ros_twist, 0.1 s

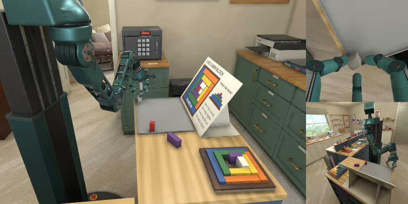R 191 443 60, 0 0 -100, -59 -81 0, 36, tips 0 -26 153, 23 13 153, -23 13 153. Base. Camera 476 -660 589, -16 87 -46, 98 18 0

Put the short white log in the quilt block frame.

twist: {linear: {x: 0.000, y: -0.005, z: -0.037}, angular: {x: 0.00, y: 0.00, z: 0.00}}
gripper: {position: 0.026}
thumb: {thumb_x: 0.000, thumb_y: 0.013, thumb_z: 0.000}
index: {index_x: -0.010, index_y: -0.005, index_z: 0.000}
middle: {middle_x: 0.010, middle_y: -0.005, middle_z: 0.000}
cmd_vel: {linear: {x: 0.000, y: 0.000}, angular: {z: 0.00}}
